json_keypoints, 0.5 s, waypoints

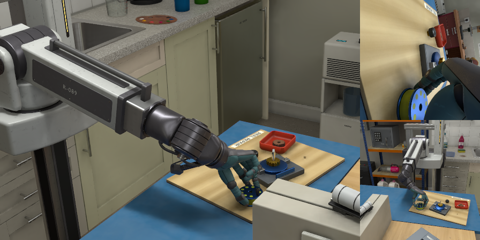R 606 158 30, 50 14 -85, -28 96 0, 51, tips 15 12 122, 24 76 123, 6 80 123, -8 32 78, -18 32 70. Camera 1248 -819 751, -59 69 -41, 77 63 -6
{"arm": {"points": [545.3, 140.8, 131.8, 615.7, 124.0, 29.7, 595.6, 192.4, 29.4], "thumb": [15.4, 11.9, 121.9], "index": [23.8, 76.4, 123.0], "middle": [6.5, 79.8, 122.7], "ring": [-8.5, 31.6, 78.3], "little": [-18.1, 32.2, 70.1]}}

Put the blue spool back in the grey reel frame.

{"arm": {"points": [545.1, 140.6, 149.7, 612.7, 133.5, 47.5, 598.3, 182.5, 47.3], "thumb": [16.4, 32.2, 118.8], "index": [22.3, 65.9, 121.9], "middle": [6.4, 68.7, 120.6], "ring": [-8.3, 29.6, 70.9], "little": [-16.0, 30.7, 62.1]}}
